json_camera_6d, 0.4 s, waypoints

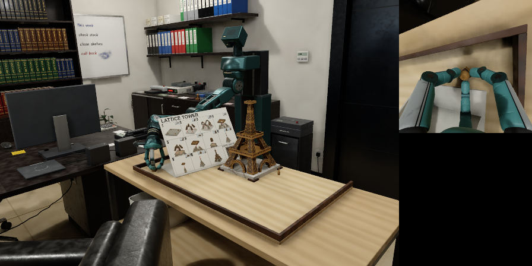R -228 171 1541, 6 100 -3, 3 2 100, 23, tips 0 -20 152, 16 9 152, -18 10 152. Base. Camera 594, -4 -96 -26
{"arm": {"position": [-0.228, 0.171, 1.541], "rotation": [-0.998, 0.062, 0.031, 0.032, 0.024, 0.999], "gripper": 0.023, "thumb": [0.000, -0.020, 0.152], "index": [0.016, 0.009, 0.152], "middle": [-0.018, 0.010, 0.152]}, "base": [0.000, 0.000, 0.000]}

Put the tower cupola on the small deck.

{"arm": {"position": [-0.236, 0.165, 1.564], "rotation": [-0.997, 0.064, 0.030, 0.032, 0.024, 0.999], "gripper": 0.007, "thumb": [0.000, -0.017, 0.151], "index": [0.013, 0.007, 0.150], "middle": [-0.014, 0.009, 0.151]}, "base": [0.000, 0.000, -0.001]}
